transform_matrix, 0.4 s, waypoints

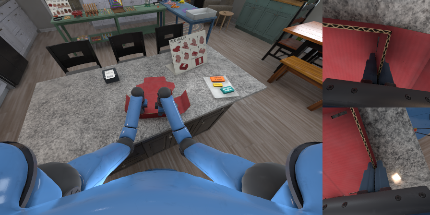R 525 7 1077, 1 11 -99, -100 0 -1, 6. L 581 150 1041, 10 1 -100, -3 100 1, 7. Base. Head 0 55. Camera 102 0 1758, 57 0 -82, 0 -100 0
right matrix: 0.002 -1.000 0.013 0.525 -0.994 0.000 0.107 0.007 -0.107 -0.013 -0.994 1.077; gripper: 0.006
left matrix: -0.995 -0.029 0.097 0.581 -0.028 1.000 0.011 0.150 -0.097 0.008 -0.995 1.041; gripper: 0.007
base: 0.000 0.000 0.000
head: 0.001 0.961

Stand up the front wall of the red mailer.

right matrix: -0.025 -1.000 0.002 0.524 -0.994 0.025 0.111 0.006 -0.111 0.001 -0.994 1.075; gripper: 0.000
left matrix: -0.993 -0.024 0.115 0.580 -0.024 1.000 0.006 0.150 -0.115 0.004 -0.993 1.042; gripper: 0.024
